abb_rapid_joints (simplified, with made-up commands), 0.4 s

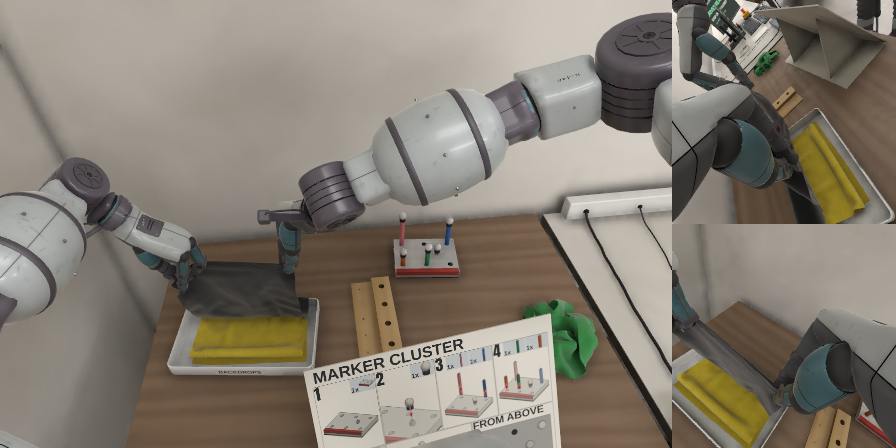R joints 112 11 -111 98 55 -58 107, 682 221 274, -6 25 -97, 100 3 -5, 0, tips 19 47 154, 26 61 154, 6 59 154. L joints 92 60 -83 74 122 -81 -102, 711 424 258, 14 -3 -99, 30 95 1, 0, tips 18 -51 153, 33 -61 155, 6 -66 157. Torso joints 531. Base. Camera 28 240 931, 73 -14 -66, -24 -97 -6
T_ROB_R: MoveAbsJ [112.3,11.0,-110.9,98.3,55.4,-58.4,106.8], v10, fine, tool0;
T_ROB_R: g_MoveTo 0.0;
T_ROB_R: Set_thumb [18.7,47.2,154.0];
T_ROB_R: Set_index [25.9,61.4,154.2];
T_ROB_R: Set_middle [6.2,59.4,153.9];
T_ROB_L: MoveAbsJ [92.1,59.5,-83.4,73.6,122.4,-80.7,-101.7], v10, fine, tool0;
T_ROB_L: g_MoveTo 0.0;
T_ROB_L: Set_thumb [17.5,-51.2,153.0];
T_ROB_L: Set_index [32.8,-61.3,154.7];
T_ROB_L: Set_middle [6.5,-66.4,156.5];
Set_torso [530.7];
Set_base [0.0,0.0,0.0];

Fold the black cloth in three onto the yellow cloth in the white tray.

T_ROB_R: MoveAbsJ [111.4,10.0,-111.8,101.0,52.6,-59.9,111.0], v100, fine, tool0;
T_ROB_R: Set_thumb [24.0,74.8,143.5];
T_ROB_R: Set_index [28.9,44.4,146.7];
T_ROB_R: Set_middle [7.0,52.6,149.9];
T_ROB_L: MoveAbsJ [90.3,62.9,-84.0,77.7,122.7,-78.4,-102.2], v100, fine, tool0;
T_ROB_L: Set_thumb [24.0,-74.8,143.6];
T_ROB_L: Set_index [28.7,-45.9,148.1];
T_ROB_L: Set_middle [6.8,-54.4,150.6];
